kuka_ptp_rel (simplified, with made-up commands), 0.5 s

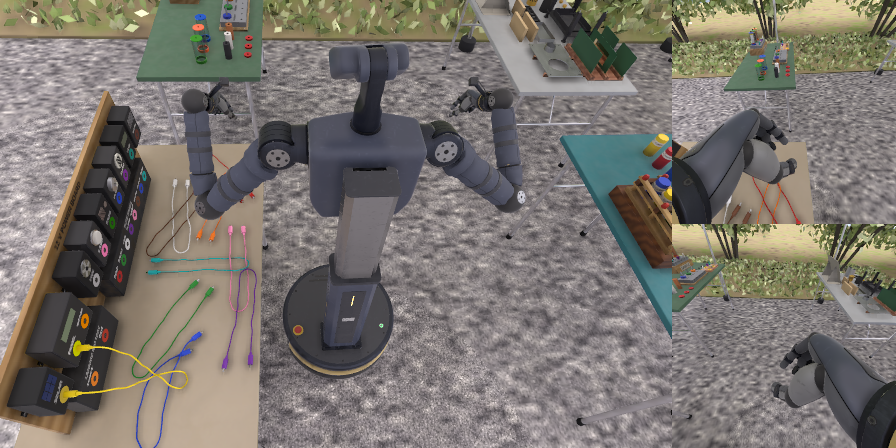R joints -20 51 46 128 74 -80 41, 407 -397 1117, 19 50 -85, 94 -34 0, 13, tips 15 27 124, 16 67 126, 6 43 74, -10 40 66, -22 39 60. L joints -6 40 44 129 68 -94 36, 404 396 1115, 18 -50 -85, -94 -34 0, 14, tips 15 -26 124, 15 -67 126, 7 -43 74, -10 -40 66, -21 -39 60. Torso joints 783. Base. Camera -717 177 2057, 56 -9 -82, -8 -100 6

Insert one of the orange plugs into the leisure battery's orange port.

R: PTP_REL {A1 0.02, A2 0.06, A3 -0.07, A4 0.03, A5 -0.04, A6 0.02, A7 0.08}
R: GRIP(13.0)
L: PTP_REL {A1 -1.88, A2 -0.58, A3 2.91, A4 -6.68, A5 9.25, A6 -0.80, A7 -14.15}
L: GRIP(13.7)
